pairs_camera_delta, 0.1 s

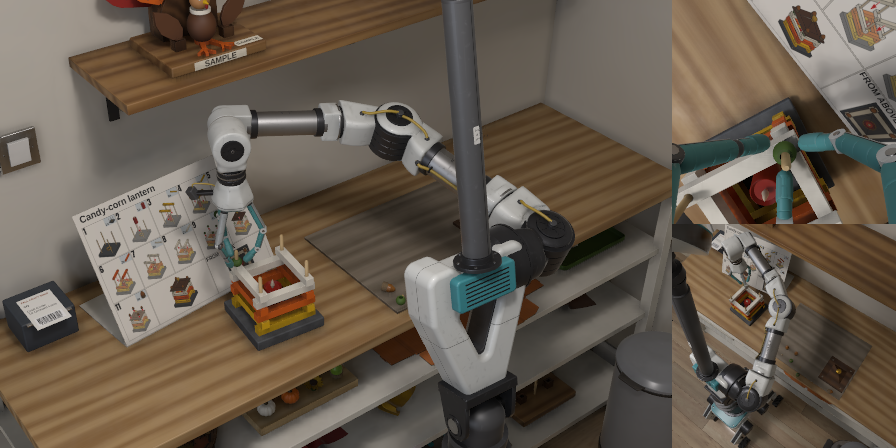R -214 72 2229, -1 80 59, 45 -53 72, 30, tips 0 -21 199, 18 11 200, -18 11 199. Base. Camera 1482, 0 -82 -57

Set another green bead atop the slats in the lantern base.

position x=+7 y=-36 z=-26 rotation rx=+6.8 ry=-2.8 rz=+3.3 thumb thumb_x=+0 thumb_y=+0 thumb_z=+0 index index_x=+1 index_y=+0 index_z=+0 middle middle_x=+0 middle_y=+0 middle_z=+0 | base forward=+0 left=+0 turn_left=+0.0
